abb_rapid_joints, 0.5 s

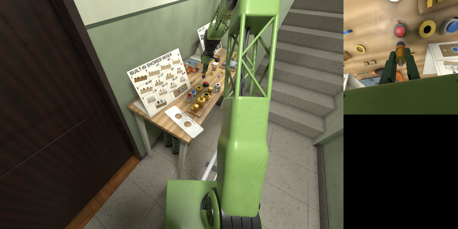R joints 2 39 91 0 49 -59, 913 -27 106, 1 0 -100, -84 55 -1, 21. Torso joints 573. Camera 18 197 641, 66 2 -76, 3 -100 0
MoveAbsJ [1.8,39.0,91.2,-0.1,49.4,-58.7], vmax, fine, tool0;
g_MoveTo 21.0;
Set_torso [572.6];

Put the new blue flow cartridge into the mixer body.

MoveAbsJ [2.0,28.4,108.8,-0.1,42.7,-58.9], vmax, fine, tool0;
g_MoveTo 0.0;
